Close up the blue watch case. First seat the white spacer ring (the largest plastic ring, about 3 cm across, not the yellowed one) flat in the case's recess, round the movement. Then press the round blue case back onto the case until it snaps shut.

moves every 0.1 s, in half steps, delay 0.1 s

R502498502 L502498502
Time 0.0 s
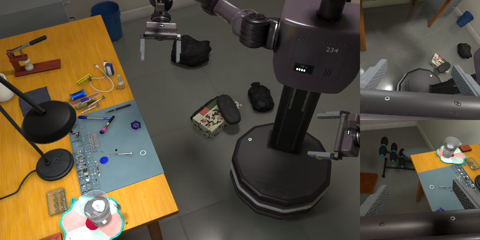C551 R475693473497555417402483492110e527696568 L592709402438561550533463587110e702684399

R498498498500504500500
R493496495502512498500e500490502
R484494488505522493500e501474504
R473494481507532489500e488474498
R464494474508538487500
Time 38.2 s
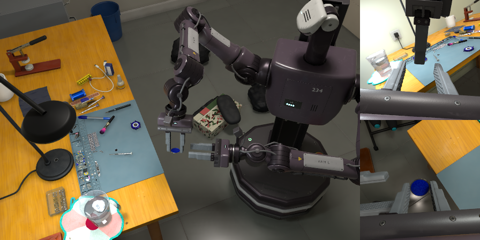C551 R487740412494591459401500514033e502684516 L498739411401500512511542590047e642750396

L500498502
hold
hold
L494498501
L482498504
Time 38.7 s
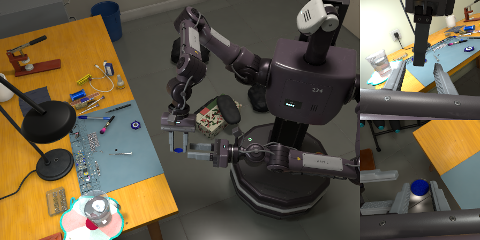C551 R489740412495590458401500513033e502684517 L497739411401500512511542590047e641750396

L474496505
L470496506498502502494
L472496506
L476496505
L482496504
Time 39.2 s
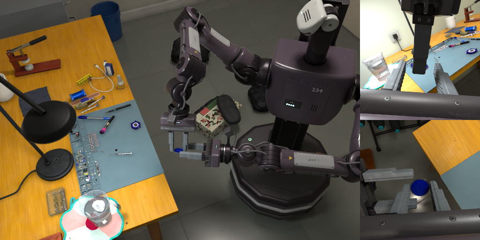C551 R488740412495590458401500513033e502684517 L490739412401500513512543590047e634748399

L490498501
L496498501
hold
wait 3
L504498501500500500497
hold
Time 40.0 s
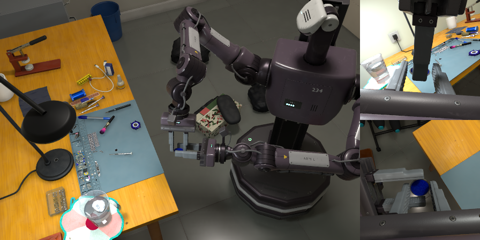C551 R489740412495591458401500513033e502684516 L487739412401500513512543590041e631748400

hold
L502498502500500500497
hold
L502498502500500500497
hold
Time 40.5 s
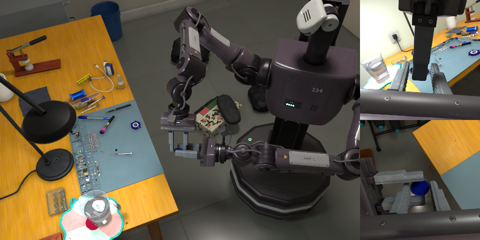C551 R489740412495590458401500513033e502684517 L487739413401500513512543590035e631748400

L502498502500500502497
hold
hold
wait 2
R502498500500500500513
hold
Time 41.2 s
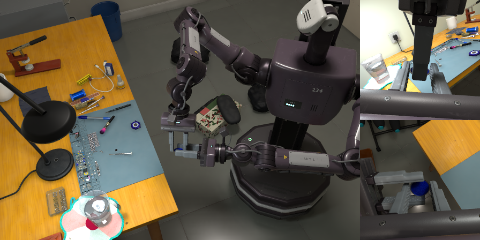C551 R488740412495591458401500513033e502684517 L487739413401499513511543590033e631748400

hold
hold
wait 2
R502496504
R503490506
R503482510
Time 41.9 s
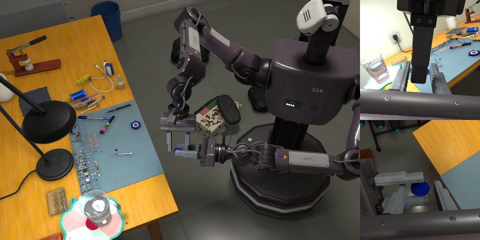C551 R488740412495591458401500513046e502684516 L487739413401499513511543590033e631748400

R503474512
R504468514 L502496500504500499500
R506466515 L502498500514500498500
R506468515 L502498502530500496500
R504474514 L502498502545500492500
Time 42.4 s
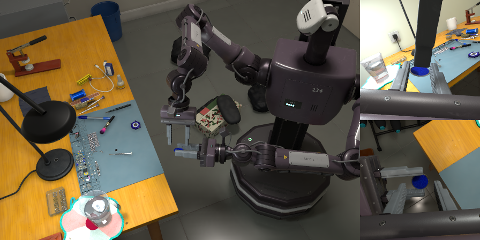C551 R489733415495590458401500513046e504682519 L487738412401499513512538592033e631749400

R503480510 L502498502561500490500
R503486508 L502498502577500490500
R502492504 L502498500591500488500
R502496502 L502498500599500487500
L502498502603500487500
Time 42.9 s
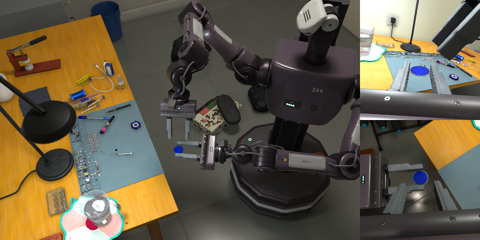C551 R489728417495591458401500513046e505681520 L487739412401500513512475596033e629758405

R502498502 L502498502603500485500
L502496502603500485500
L504496501605500487500
L504498501605500487500e487516524
L502498502603502485500e496498502
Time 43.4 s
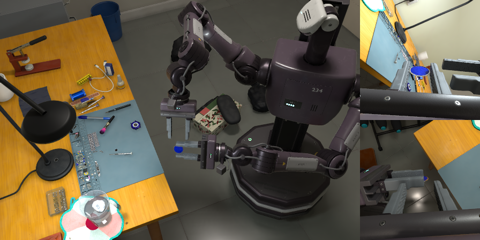C551 R489728417495591458401500513046e505681520 L487738412401500512504405531033e624770416

L502498500601500487500e498494496
R502502500 L502498500601500487500e498500500
R502508498 L502498502597500486500e496500502
R501514494 L502498502589500487500e498496498
R501516492 L502496502573500491500e501494494
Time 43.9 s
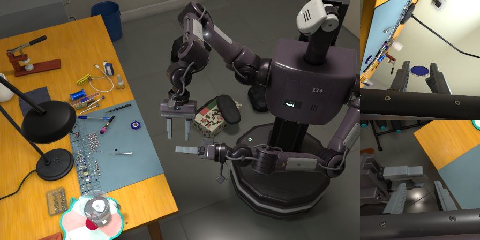C551 R489729417495591458401500513046e505681520 L487739412401500513493421440033e624770416

R503518492 L504498499554500493500
R503518492 L504498501534500496500e497500504
R501516494 L502498502518502498500
R501510496 L502498502508502499500e499492494
R502506498
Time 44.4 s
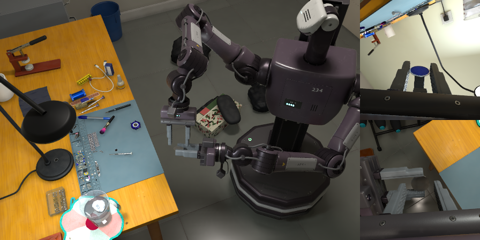C551 R489734414495591458401500513046e503682518 L487738413401500512489455411033e624770416

hold
hold
hold
R502504500
R502508498
R499510496
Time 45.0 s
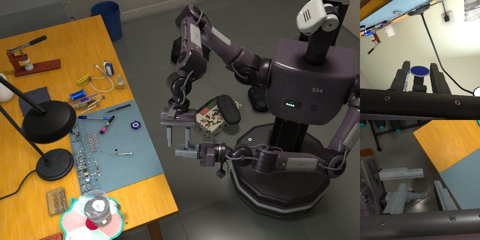C551 R489736414495591458401500513046e503683518 L487739413401500513488457411033e624769415

R501510496
R502508498
R502504500
hold
hold
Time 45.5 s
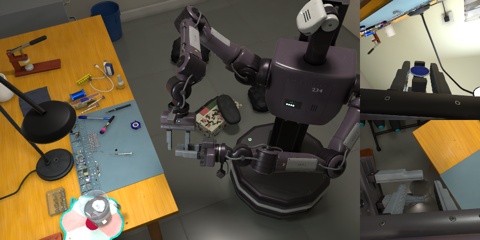C551 R488739413495591458401500513046e502684517 L487739412401500513488457411033e624769415

R502498500500500502497
hold
hold
hold
R502498502500500500497
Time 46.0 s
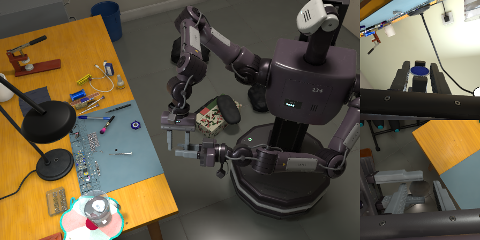C551 R488739412494591458401499513043e502684517 L487739412401500513488457411033e624769415

hold
R502498502500500500497
hold
R502498502500500500497
hold
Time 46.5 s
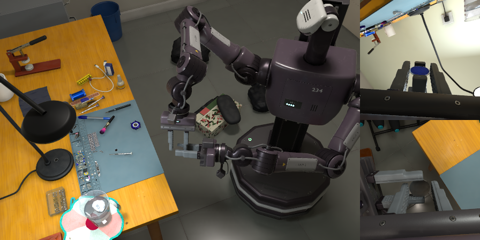C551 R488739412494591458401500513037e502684517 L487739412401500513488457411033e624769415

R502498502498500500497
hold
R502498502500500500500
hold
hold
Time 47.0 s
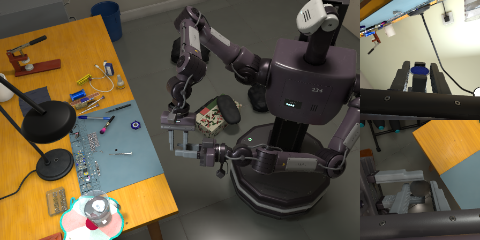C551 R488739412495590458401500512033e502684517 L487739413401500513488457411033e624769416

L502498502500498500519
hold
L502496502500500502500
hold
hold
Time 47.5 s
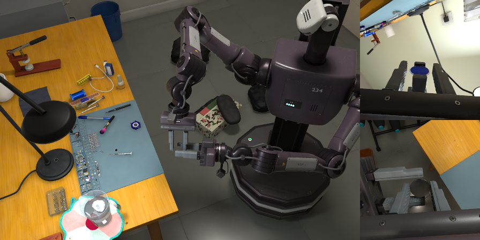C551 R488739412495590458401500512033e502684517 L487738413401500513489457410050e624770416

hold
L508498501
L516500500
R494498503 L530500498
R479498507 L544498496
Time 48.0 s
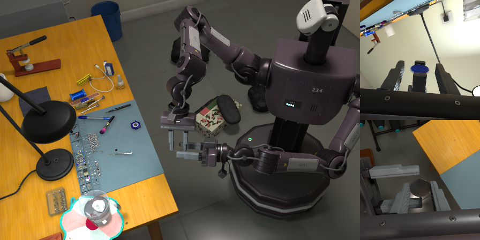C551 R488739412495590458401500512033e502684517 L489739412401499513489457410052e625770415

R459500513502504500500 L556496497
R436502522506514497500 L564498498
R422506538509528493500 L568498499
R416512553515538488500 L569498501
R416516565517544488500 L569498503
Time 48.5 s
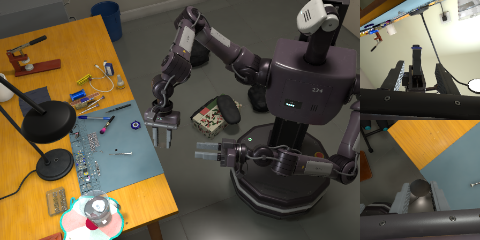C551 R472740419493593464404503527033e502684516 L505739411401499512489457410052e636777414

R423520574519548488500e510484481 L569500505
R432524583519548488500e508486483 L565498504
R439528588519548490500e508488483 L559498505
R445532592519548490500e506490483 L549498502
R454534595519548488500e506490481 L534498502
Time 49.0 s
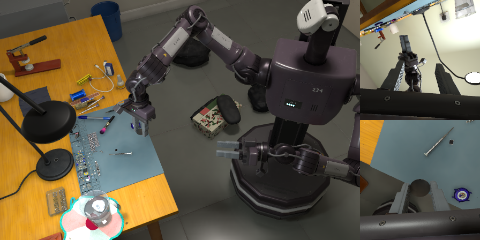C551 R452748440493598484426506567033e504680512 L522739412401499512489457410052e650783414

R463538591517544488500e502496482 L520498501
R472538584515540490500e496502486
R484532567513530492500e497502488
R494524547507518495500e499500496 L502498502
R500514528
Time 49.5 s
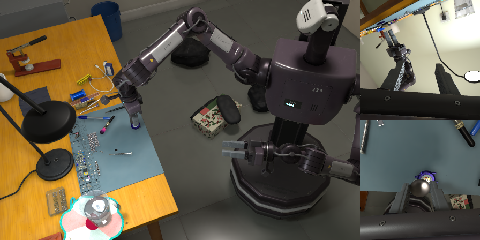C551 R443758462500600499455501589033e504679510 L525739412401499513489457410052e654784414

R502504512
hold
hold
hold
hold
R502508500502502500500
